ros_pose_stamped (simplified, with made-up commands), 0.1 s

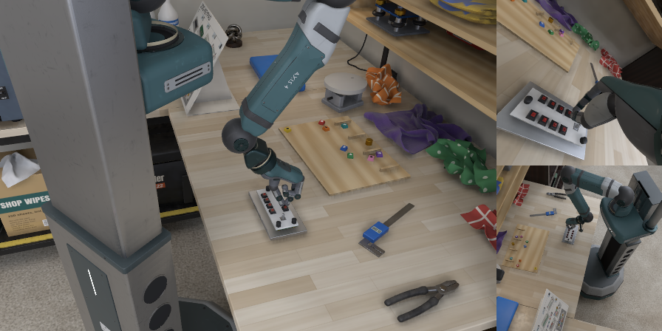R 271 -191 55, 0 0 -100, 71 -71 0, 0, tips 15 42 123, 16 54 125, 7 44 67. Base. Camera -430 -616 761, 64 49 -59, 62 -79 2
pose: {position: {x: 0.2713, y: -0.1909, z: 0.0549}, orientation: {x: 0.924, y: 0.383, z: -0.001, w: 0.001}}
gripper: {position: 0.0000}
thumb: {thumb_x: 0.0154, thumb_y: 0.0417, thumb_z: 0.1226}
index: {index_x: 0.0164, index_y: 0.0536, index_z: 0.1250}
middle: {middle_x: 0.0066, middle_y: 0.0436, middle_z: 0.0672}
base: {forward: 0.0000, left: 0.0000, turn_left: 0.000}

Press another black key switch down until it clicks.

pose: {position: {x: 0.2745, y: -0.1957, z: 0.0560}, orientation: {x: 0.925, y: 0.381, z: -0.001, w: 0.001}}
thumb: {thumb_x: 0.0148, thumb_y: 0.0387, thumb_z: 0.1245}
index: {index_x: 0.0163, index_y: 0.0551, index_z: 0.1252}
middle: {middle_x: 0.0066, middle_y: 0.0436, middle_z: 0.0712}
base: {forward: 0.0001, left: 0.0000, turn_left: 0.000}
